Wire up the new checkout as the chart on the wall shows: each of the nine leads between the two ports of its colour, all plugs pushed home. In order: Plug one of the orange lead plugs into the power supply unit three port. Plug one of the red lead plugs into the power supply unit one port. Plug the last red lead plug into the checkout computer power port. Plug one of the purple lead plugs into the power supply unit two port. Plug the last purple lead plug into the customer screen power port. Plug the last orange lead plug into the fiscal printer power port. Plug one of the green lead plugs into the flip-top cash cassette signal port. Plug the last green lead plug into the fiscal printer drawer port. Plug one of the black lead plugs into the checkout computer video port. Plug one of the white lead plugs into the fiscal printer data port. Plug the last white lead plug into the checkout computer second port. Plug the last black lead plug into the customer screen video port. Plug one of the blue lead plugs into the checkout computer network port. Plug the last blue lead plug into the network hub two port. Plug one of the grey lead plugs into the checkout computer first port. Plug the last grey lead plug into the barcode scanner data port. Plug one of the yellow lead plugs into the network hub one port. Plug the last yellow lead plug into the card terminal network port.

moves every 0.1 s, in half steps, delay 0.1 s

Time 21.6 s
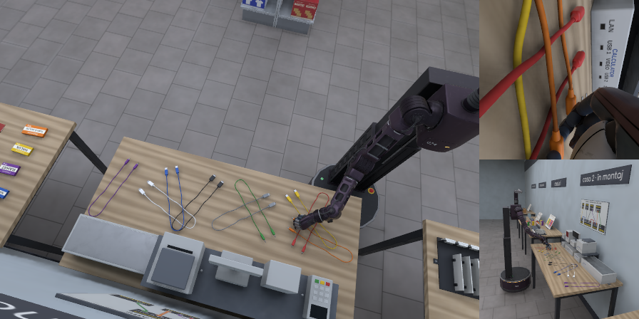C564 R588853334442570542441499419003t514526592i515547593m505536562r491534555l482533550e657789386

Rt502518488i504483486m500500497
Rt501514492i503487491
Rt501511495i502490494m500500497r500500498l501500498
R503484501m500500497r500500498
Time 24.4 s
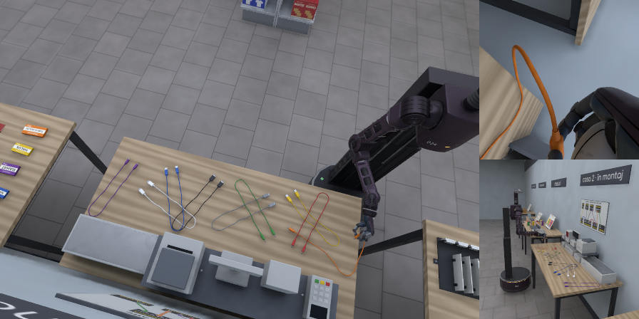C564 R652828308425542448557500418003t514527591i517547593m505538552r491537546l481536542e662794414

hold
B500497500
B500490500
B500481500
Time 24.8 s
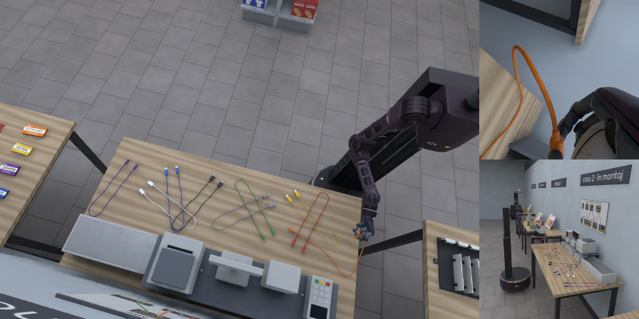C564 R652828308425542448557500418002t514527590i517547593m505538552r491537546l481536542e660794414

B500471501
B500463501
B500456501
B500450501
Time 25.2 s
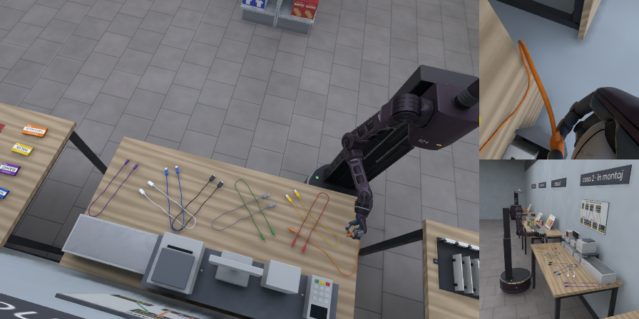C564 R639828312425542448557500418002t514528590i517547592m505538552r491537546l481536542e646794418

Rt503512494m500500501r500500501l500499501 B499444501
B499440501
B500439501
B500438501
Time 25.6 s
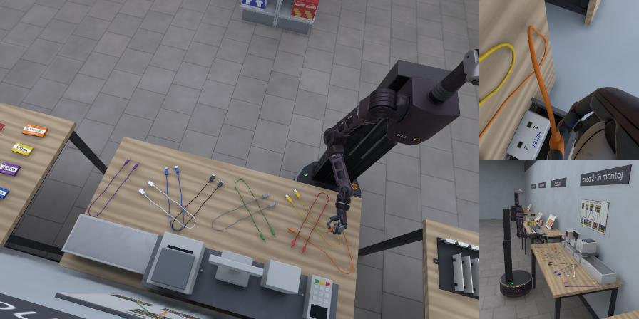C564 R615828318426542448557500418002t514527590i517546592m505538553r491537547l481535543e621794424

B500439502
B500439502
B500444501
B499449501
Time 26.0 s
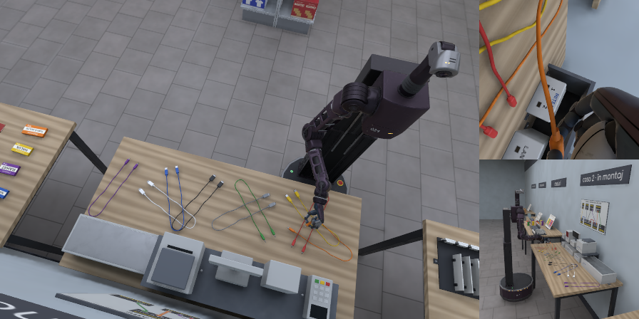C564 R590828323426542448558500418002t514527590i517546592m505538553r491537547l481535543e596794430

B499455501
B500461501
B500469500
B500478500
